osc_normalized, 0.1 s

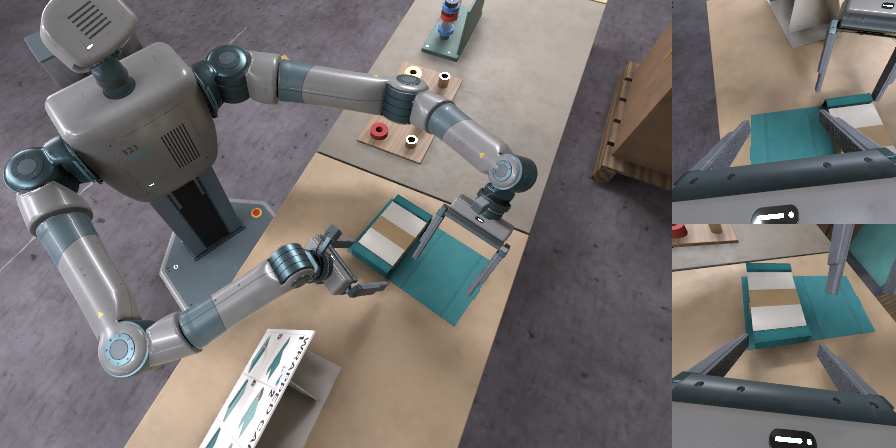R 603 229 917, 10 64 -76, 99 -8 6, 128. L 744 342 969, 11 -64 -76, -98 -22 4, 128. Base. Camera 887 -32 1855, -39 26 -88, 62 78 -4

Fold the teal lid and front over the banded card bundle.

[0.000, 0.000, 0.000, 0.000, 0.000, 0.000, -1.00, 0.041, -0.022, -0.074, 0.000, 0.000, 0.000, -1.00, 0.000, 0.000, 0.000]
